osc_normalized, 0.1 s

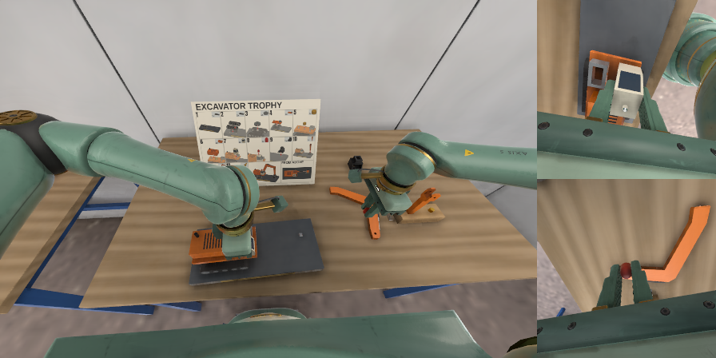R 373 -298 109, 0 0 -100, 100 0 0, 15. L 290 47 133, 0 0 -100, -100 -5 0, 32. Base. Camera 139 -4 556, 63 -3 -78, -5 -100 0

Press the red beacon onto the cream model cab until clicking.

[0.000, 0.000, 0.000, 0.000, 0.000, 0.000, 1.00, 0.000, 0.003, -0.013, 0.000, 0.005, 0.000, 0.21, 0.000, 0.000, 0.000]
